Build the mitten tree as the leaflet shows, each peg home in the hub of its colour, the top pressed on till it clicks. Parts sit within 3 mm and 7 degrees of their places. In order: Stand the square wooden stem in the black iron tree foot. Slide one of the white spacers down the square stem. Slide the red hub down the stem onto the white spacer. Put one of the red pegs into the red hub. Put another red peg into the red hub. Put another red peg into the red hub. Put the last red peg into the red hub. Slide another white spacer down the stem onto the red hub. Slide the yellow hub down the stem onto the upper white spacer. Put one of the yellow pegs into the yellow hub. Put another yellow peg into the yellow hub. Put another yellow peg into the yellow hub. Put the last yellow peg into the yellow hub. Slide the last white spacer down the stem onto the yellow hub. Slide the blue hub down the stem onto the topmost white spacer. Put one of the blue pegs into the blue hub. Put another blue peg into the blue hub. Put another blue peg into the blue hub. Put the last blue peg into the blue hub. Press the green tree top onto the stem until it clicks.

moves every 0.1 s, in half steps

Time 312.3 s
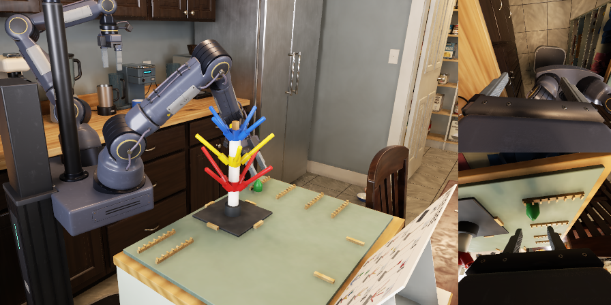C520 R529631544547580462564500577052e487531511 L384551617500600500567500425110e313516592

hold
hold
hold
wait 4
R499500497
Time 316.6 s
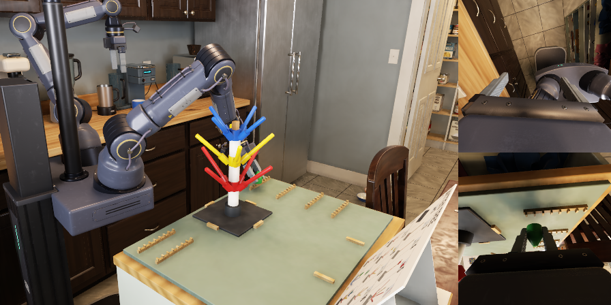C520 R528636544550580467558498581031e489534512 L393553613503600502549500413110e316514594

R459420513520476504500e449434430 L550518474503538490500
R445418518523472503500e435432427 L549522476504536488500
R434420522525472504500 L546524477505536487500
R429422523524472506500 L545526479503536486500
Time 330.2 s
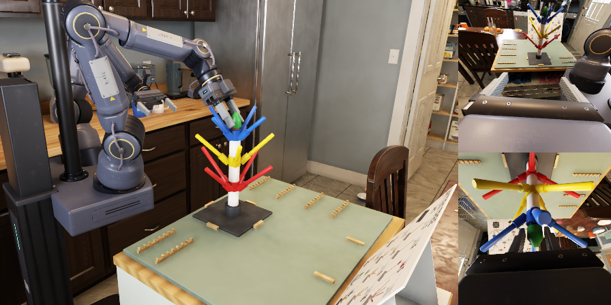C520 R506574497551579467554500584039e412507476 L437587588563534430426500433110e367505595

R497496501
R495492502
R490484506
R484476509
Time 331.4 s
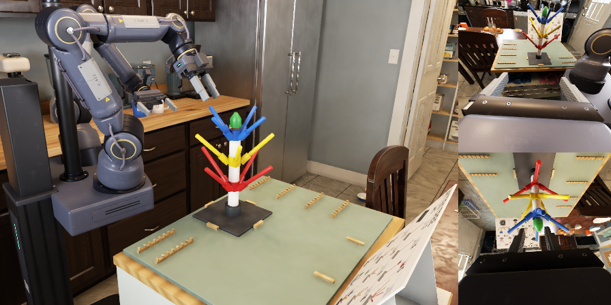C520 R485557506551579467554500584047e398511472 L437587588563534430426500433110e367505595

R427492518
R451496511
R472500506
hold
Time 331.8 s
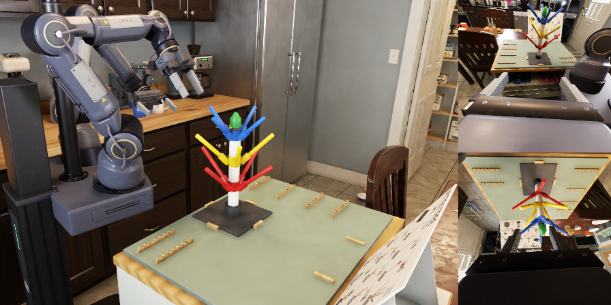C520 R474555509551579467554500584060e393514470 L437587588563534430426500433110e367505595

hold
hold
hold
hold
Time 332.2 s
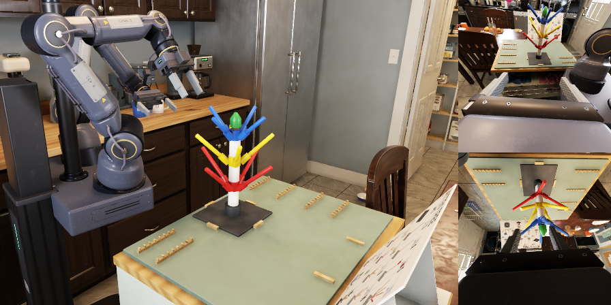C520 R474556510551579467554500584060e393514470 L437587588563534430426500433110e367505595

hold
hold
hold
hold
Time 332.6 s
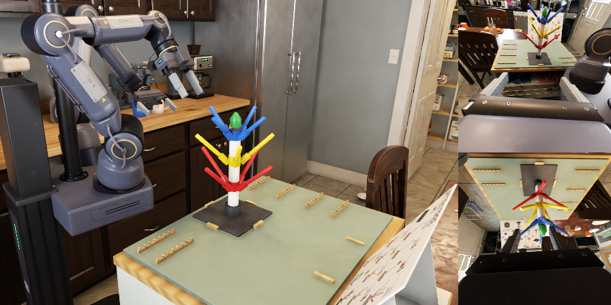C520 R474556510551579467554500584060e393514470 L437587588563534430426500433110e367505595

done
